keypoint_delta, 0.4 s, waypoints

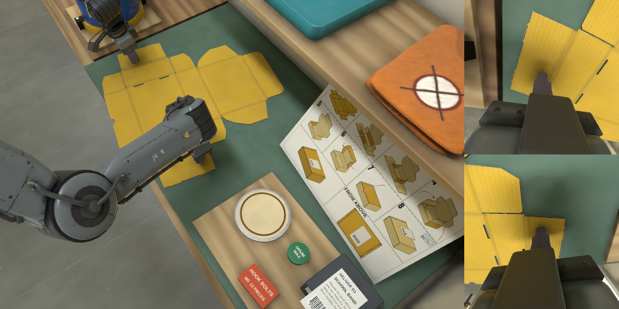R -94 822 465, 6 100 4, 57 0 -82, 0. L -324 821 837, 14 99 9, 56 0 -83, 0. Base. Camera 1638, 0 87 50, 100 1 0

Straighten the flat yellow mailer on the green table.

R506503505502500500502500500 L449509467496500497496500497 B500500500
